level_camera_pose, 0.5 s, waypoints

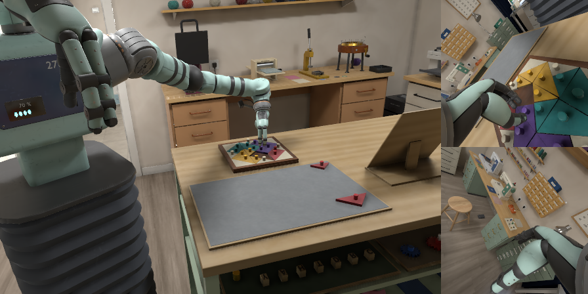R -137 80 310, -1 100 0, 64 0 -77, 81, tips 13 -10 103, 18 89 104, 3 90 105. L 124 470 1148, 0 100 1, -4 -1 100, 18, tips 13 -24 105, 20 -54 105, 5 -54 105. Base. Camera 522, -2 39 92, 100 6 0
R466520328499600500564500423081t500500500i500500500m500500500 L531617537500600501496499600018t500500500i500500500m500500500 B500500500

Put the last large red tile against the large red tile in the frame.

R466520327 L555614496501600500467500594021t500501500i500498500m501498500
